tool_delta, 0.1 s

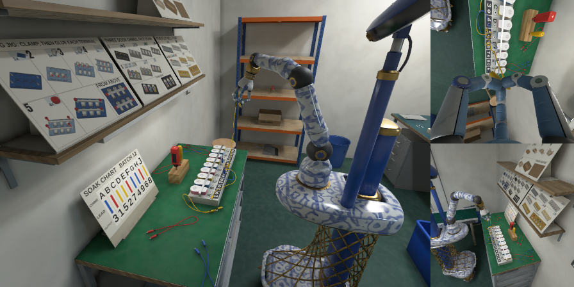R 135 362 1303, -33 94 8, -74 -31 60, 1, tips 0 -9 130, 8 2 134, -8 2 134. Base. Camera 837, 0 43 90, 100 0 0

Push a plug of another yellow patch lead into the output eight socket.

R490496517500499500499t500502498i489496491m512496492
